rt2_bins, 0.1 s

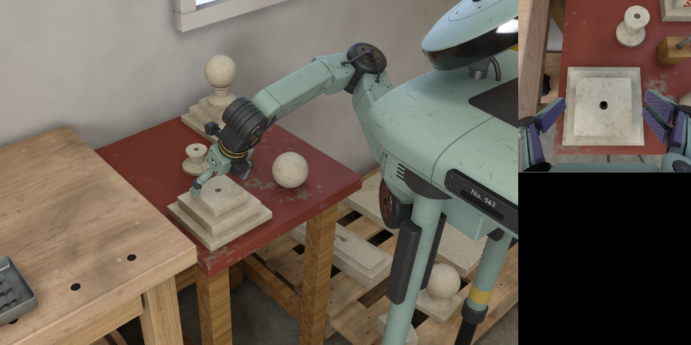R 595 227 95, 44 4 -90, 9 -100 0, 116. Base. Camera -304 741 889, 66 -46 -60, -58 -82 0

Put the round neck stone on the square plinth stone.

0 143 124 134 128 129 132 23 128 128 128
